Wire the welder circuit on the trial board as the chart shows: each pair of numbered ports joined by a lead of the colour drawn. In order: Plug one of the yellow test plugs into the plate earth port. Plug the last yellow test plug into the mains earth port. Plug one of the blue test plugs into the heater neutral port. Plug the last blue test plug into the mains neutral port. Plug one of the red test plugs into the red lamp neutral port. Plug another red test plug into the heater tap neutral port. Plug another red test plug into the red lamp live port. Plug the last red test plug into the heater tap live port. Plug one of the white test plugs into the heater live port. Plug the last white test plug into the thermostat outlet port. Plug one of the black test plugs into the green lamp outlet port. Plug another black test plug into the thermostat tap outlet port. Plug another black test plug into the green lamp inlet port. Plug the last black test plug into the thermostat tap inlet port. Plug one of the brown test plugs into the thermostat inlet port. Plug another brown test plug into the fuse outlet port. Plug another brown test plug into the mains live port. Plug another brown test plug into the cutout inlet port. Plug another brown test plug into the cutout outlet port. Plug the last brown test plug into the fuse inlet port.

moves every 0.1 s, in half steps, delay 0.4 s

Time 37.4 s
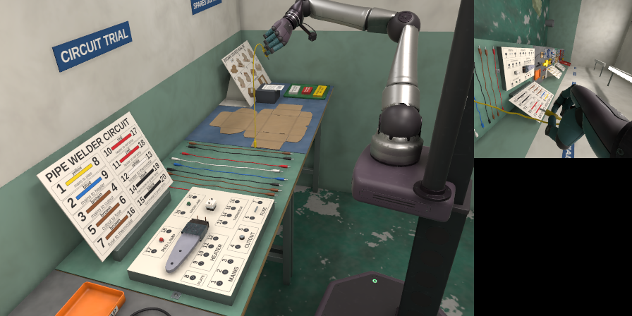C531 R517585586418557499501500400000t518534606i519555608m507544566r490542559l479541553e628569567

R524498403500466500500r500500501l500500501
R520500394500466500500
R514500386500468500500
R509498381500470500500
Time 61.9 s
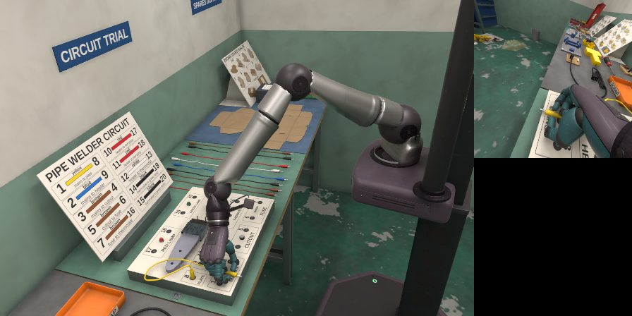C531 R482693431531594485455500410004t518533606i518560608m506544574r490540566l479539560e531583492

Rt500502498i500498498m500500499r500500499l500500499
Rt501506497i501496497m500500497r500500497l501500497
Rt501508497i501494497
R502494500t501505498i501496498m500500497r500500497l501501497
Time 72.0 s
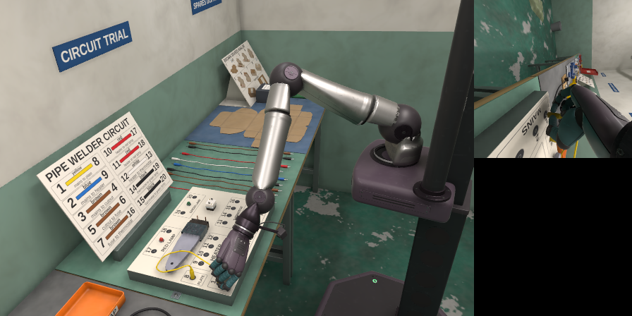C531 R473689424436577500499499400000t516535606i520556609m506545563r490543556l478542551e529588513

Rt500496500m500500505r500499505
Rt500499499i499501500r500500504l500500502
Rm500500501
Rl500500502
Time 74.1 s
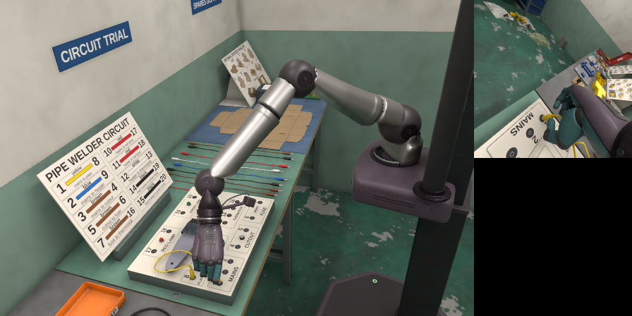C531 R473684424499600500500500400012t517528606i517566608m506543574r490540566l478539560e533581489

Rt500504500i500496500
R500498502t500505500i500495500
R498498501i501495500
Ri501495500
R500498502t500501500i501495500
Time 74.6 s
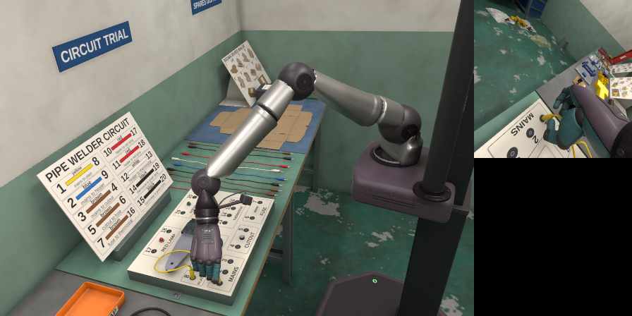C531 R473684424500600500500500400010t517529607i517565608m507543574r490540566l478539560e532581488

Rt500502500i500495500
Rt500503500i500495500
Rt500503500i500495500
Rt500503500i501495500
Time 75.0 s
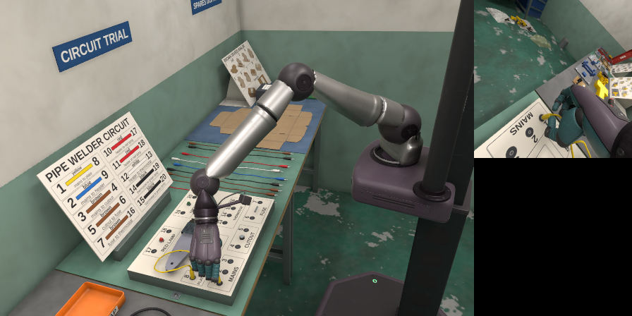C531 R473684424500600500500500400003t517533607i519558608m507543574r490540566l478539560e532582488

R506500501t500503500i501495499
R510502500t501503498i501496498m500501499r500500499
R512508501t501509495i502491494m500500497r500500497l501501498
R512512503t502513492i503487491
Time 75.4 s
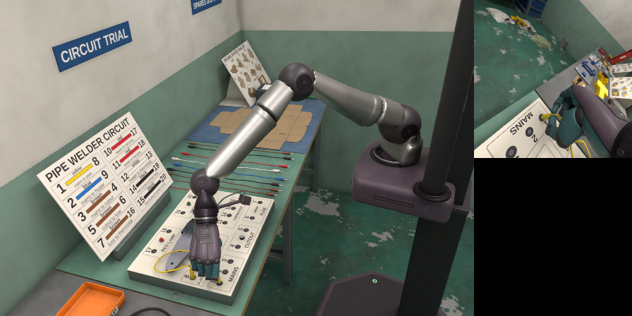C531 R473684424500600500500500400000t517536607i519553609m507543574r490540566l478539560e532582488

R506514501m500500497r500500497l501501497
R500516500m500500497r500500497
R500516498m500500497r500500497l500500498
R505516497i503487492m500500497r500500497l500500498
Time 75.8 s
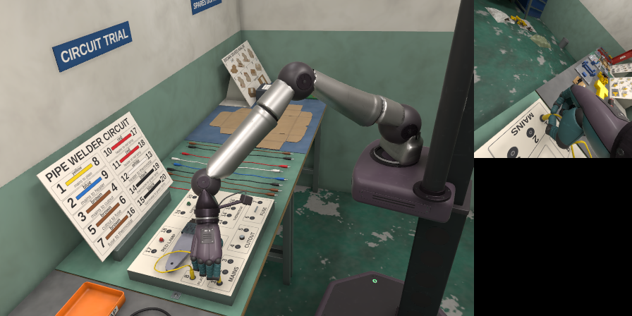C531 R474684424499600499500499400000t518536606i519552608m507543572r490540564l479540558e532581489

R509516498
R512516501m500500497r500501497l500501498
R511516505
R508512508m500500497r500501497l500501498
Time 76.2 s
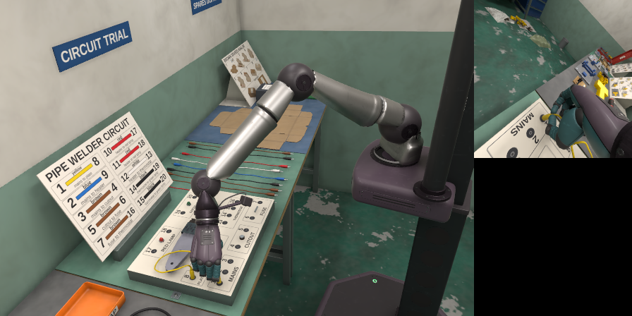C531 R473685424499600499500499400000t518536606i519552608m507544569r490540561l479540555e532582488

R506510510
R502512509t501514493m500501498r500501498l500501498
R501512504
R501512502
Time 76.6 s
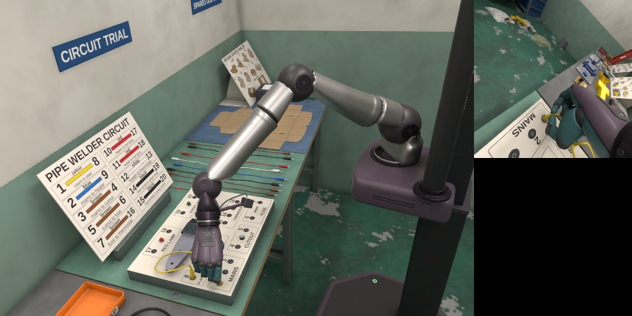C531 R474686424499600499500499400000t518536606i519552608m507544566r490541558l478541553e532582489

R504512501m500501499r499502500
hold
hold
R501512502
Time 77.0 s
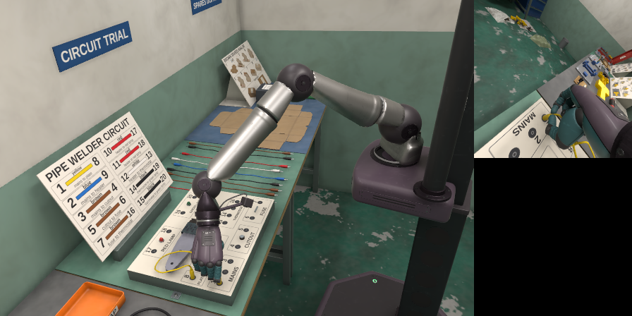C531 R474686424499600499500499400000t518536606i519552608m507545564r490542556l478542551e532583489

R500512502
R500512500
R503512497
R507512498
R510512500
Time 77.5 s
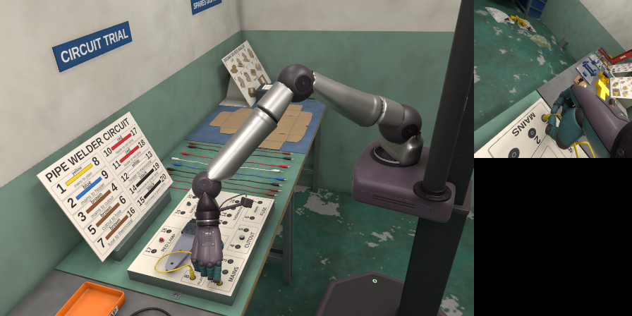C531 R474686424500600499500499400000t518536606i519552608m507546563r490543556l478542551e532583489

R511512505
R510512509
R506512510500500498500
R502512509
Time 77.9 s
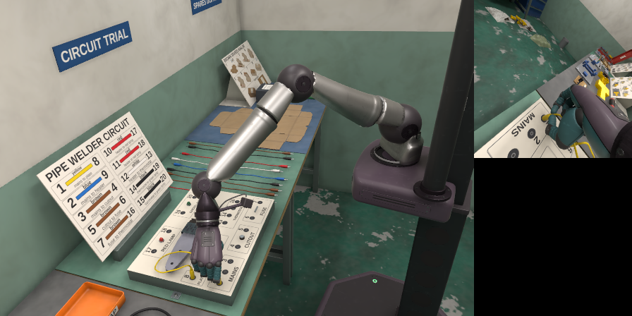C531 R474686424499600499499499400000t518536606i519552608m507546563r490543556l478542551e532583488

R502512507
R503512503
R504512501
hold
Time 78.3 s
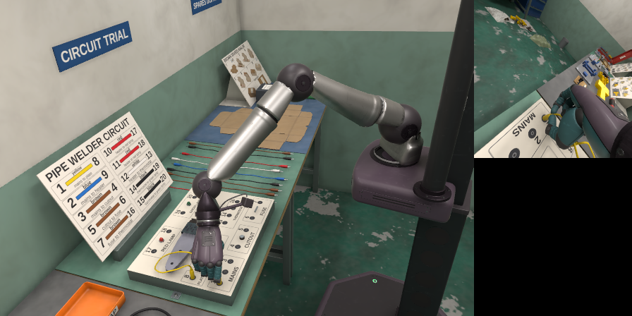C531 R474686424500600499499499400000t518536606i519552608m507546563r490543556l478542551e532583489

hold
R503506503t501512494i502490493m500499501r500499500
R503502503t500504498i500499497m500498503r500499502l501498503
Rt500496501i499509499m499498508r500499505l501498506
Rt499492501i498513500m499501508r500498506l501498507
R504498501t499491502i498513501m499500508r500499504
R504494499t499495500i499506501m500500507l500499503
